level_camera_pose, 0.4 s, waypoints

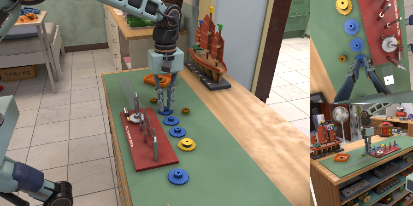R 25 426 707, 0 100 0, -96 0 -26, 16. Base. Camera 465, -1 51 86, 100 2 0
R506606427500600500404500474016 B500500500

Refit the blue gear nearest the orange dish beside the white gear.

R504587424500600500404500474008
